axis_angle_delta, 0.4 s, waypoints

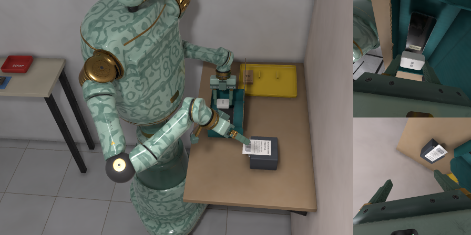R 449 -89 332, 51 39 -76, -84 40 -36, 110. L 240 221 113, 14 -31 -94, 91 40 0, 55. Base. Camera 827 -888 1424, -41 53 -74, 85 52 -10

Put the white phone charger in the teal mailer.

right position: 0.0 0.0 0.0
left position: 2.2 -2.7 -6.2; rotation: -0.37 0.04 -0.93 0.5; gripper: 5.1
base: 0.0 0.0 0.0
